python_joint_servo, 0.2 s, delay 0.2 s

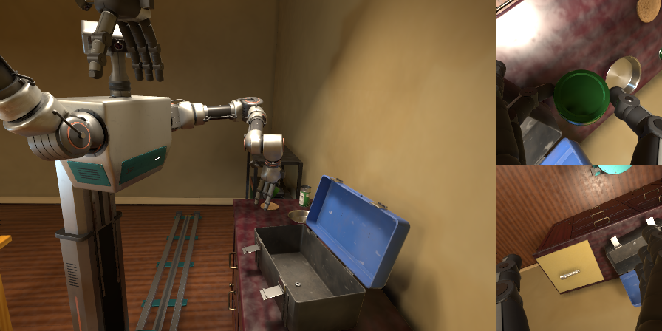R joints 11 140 15 99 -35 103 108, 330 -354 657, 0 0 -100, 0 100 0, 126, tips 0 -75 145, 23 74 147, 0 74 147, -23 74 147. L joints 99 39 -111 119 86 -97 -29, 521 269 226, -3 40 -91, 33 87 37, 58, tips 0 41 145, 23 -83 143, 0 -34 146, -23 -89 140. Torso joints 796. Base. Camera 669 -831 641, -21 94 -27, 97 23 4
right.servo_j([0.192, 2.436, 0.269, 1.727, -0.618, 1.806, 1.886])
right.gripper.move(0.126)
right.move_thumb(0.000, -0.075, 0.145)
right.move_index(0.023, 0.074, 0.147)
right.move_middle(0.000, 0.074, 0.147)
right.move_ring(-0.023, 0.074, 0.147)
left.servo_j([1.720, 0.673, -1.938, 2.085, 1.498, -1.690, -0.499])
left.gripper.move(0.058)
left.move_thumb(0.000, 0.041, 0.145)
left.move_index(0.023, -0.083, 0.143)
left.move_middle(0.000, -0.034, 0.146)
left.move_ring(-0.023, -0.089, 0.140)
torso.move(0.796)
base.move(0.000, 0.000, 0.000)

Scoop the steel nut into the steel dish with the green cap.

right.servo_j([0.193, 2.437, 0.270, 1.723, -0.616, 1.810, 1.884])
left.servo_j([1.673, 0.469, -1.842, 1.879, 1.525, -1.599, -0.206])
left.gripper.move(0.043)
left.move_thumb(0.000, 0.016, 0.140)
left.move_index(0.023, -0.082, 0.144)
left.move_middle(0.000, 0.000, 0.135)
torso.move(0.795)
